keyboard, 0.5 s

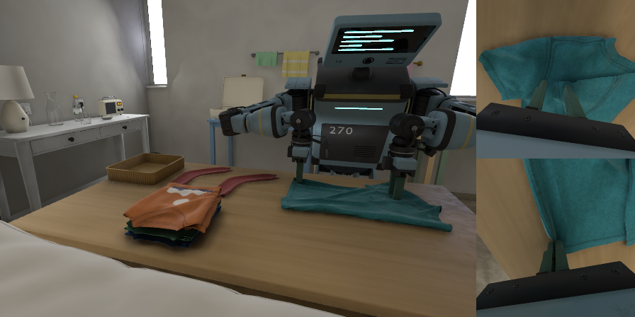R 216 326 901, 0 100 1, -32 1 -95, 3. L 480 327 767, 0 100 0, -21 0 -98, 33. Base. Camera 354, 0 27 96, 100 0 0

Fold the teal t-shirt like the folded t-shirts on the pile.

R> z2 L> f5 x1
